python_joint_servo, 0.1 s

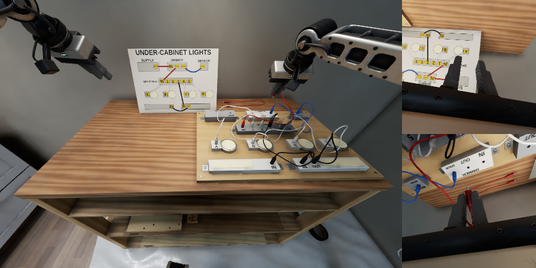R joints 103 29 -95 64 -98 71 -144, 665 -202 182, 51 0 -86, -1 100 -1, 11. L joints 131 69 -113 92 -86 71 17, 531 399 257, 58 -5 -82, 8 100 0, 26. Torso joints 399. Base. Head 8 41. Camera 123 12 400, 75 11 -66, 15 -99 0
right.servo_j([1.794, 0.508, -1.665, 1.115, -1.712, 1.233, -2.513])
right.gripper.move(0.011)
left.servo_j([2.282, 1.212, -1.965, 1.610, -1.503, 1.247, 0.303])
left.gripper.move(0.026)
torso.move(0.399)
base.move(0.000, 0.000, 0.000)
head.move(0.148, 0.717)

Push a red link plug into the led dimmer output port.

right.servo_j([1.675, 0.529, -1.671, 1.094, -1.800, 0.983, -2.591])
right.gripper.move(0.000)
